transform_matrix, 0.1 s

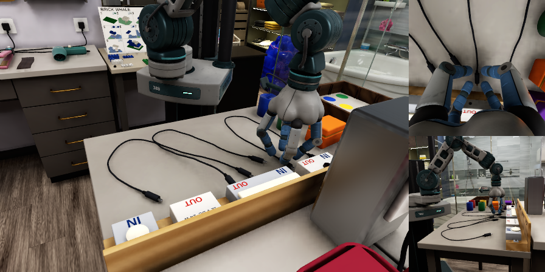R 397 404 34, 0 0 -100, -6 100 0, 33, tips 0 -26 157, 25 0 158, 0 26 157, -25 0 157. Base. Camera 908 334 360, -83 -20 -53, -26 96 5
matrix: -0.998 -0.065 0.004 0.397 -0.065 0.998 -0.002 0.404 -0.004 -0.002 -1.000 0.034; gripper: 0.033; thumb: 0.000 -0.026 0.157; index: 0.025 0.000 0.158; middle: 0.000 0.026 0.157; ring: -0.025 0.000 0.157
base: 0.000 0.000 0.000

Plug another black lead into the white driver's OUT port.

matrix: -0.997 -0.072 0.004 0.396 -0.072 0.997 -0.002 0.405 -0.004 -0.002 -1.000 0.024; thumb: 0.000 -0.025 0.158; middle: 0.000 0.025 0.157; ring: -0.026 0.000 0.157
